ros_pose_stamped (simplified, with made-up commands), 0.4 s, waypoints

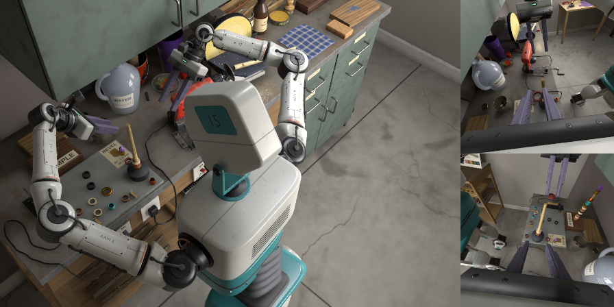R 488 -194 257, 5 66 -75, 100 -8 0, 44. L 537 11 280, -6 -70 -71, -100 9 0, 27. Base. Camera -377 598 1436, 38 -50 -78, -78 -63 2
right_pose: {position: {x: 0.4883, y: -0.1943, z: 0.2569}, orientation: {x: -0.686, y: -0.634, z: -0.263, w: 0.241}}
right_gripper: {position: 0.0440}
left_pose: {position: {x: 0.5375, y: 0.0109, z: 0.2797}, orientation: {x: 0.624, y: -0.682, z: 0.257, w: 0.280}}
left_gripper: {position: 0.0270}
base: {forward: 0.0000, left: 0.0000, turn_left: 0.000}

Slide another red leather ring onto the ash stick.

right_pose: {position: {x: 0.4885, y: -0.1943, z: 0.2566}, orientation: {x: -0.686, y: -0.634, z: -0.263, w: 0.241}}
left_pose: {position: {x: 0.5159, y: -0.0360, z: 0.2995}, orientation: {x: 0.623, y: -0.682, z: 0.259, w: 0.282}}
left_gripper: {position: 0.0002}
base: {forward: 0.0000, left: -0.0001, turn_left: 0.000}
